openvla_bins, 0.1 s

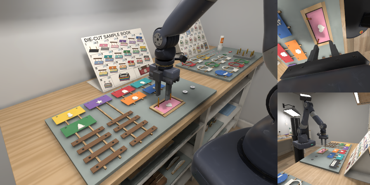R 96 10 654, 3 87 50, 68 35 -64, 38. Base. Camera 428, -2 -87 -50

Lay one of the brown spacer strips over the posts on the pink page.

115 138 117 128 128 128 67 128 128 128
